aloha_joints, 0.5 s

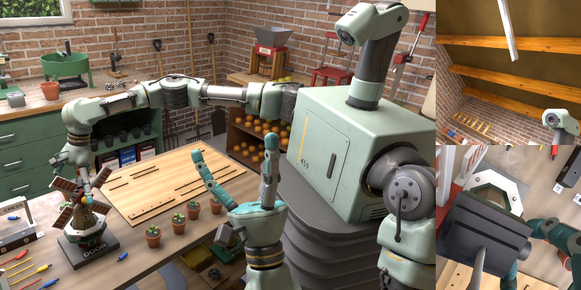R joints 90 34 -101 48 122 -82 102, 688 -342 226, 20 7 -98, 42 -91 3, 92, tips 0 -109 130, 23 13 148, -23 13 147. L joints 15 22 -10 135 -30 34 -88, 340 116 573, 5 -56 82, -6 82 57, 142, tips 0 82 147, 71 -41 147, -71 -41 147. Torso joints 498. Base. Camera 521 515 813, -28 -83 -48, -96 29 5
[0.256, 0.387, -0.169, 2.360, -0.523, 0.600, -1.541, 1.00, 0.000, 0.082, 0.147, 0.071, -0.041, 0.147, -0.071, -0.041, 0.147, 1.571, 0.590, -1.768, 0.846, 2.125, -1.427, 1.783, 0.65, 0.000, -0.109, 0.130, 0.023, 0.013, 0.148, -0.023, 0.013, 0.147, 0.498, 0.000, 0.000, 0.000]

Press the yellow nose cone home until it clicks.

[0.258, 0.386, -0.170, 2.357, -0.524, 0.601, -1.542, 1.00, 0.000, 0.082, 0.147, 0.071, -0.041, 0.147, -0.071, -0.041, 0.147, 1.569, 0.585, -1.766, 0.839, 2.128, -1.429, 1.780, 0.50, 0.000, -0.067, 0.151, 0.022, 0.008, 0.143, -0.022, 0.007, 0.145, 0.498, 0.000, 0.000, 0.000]
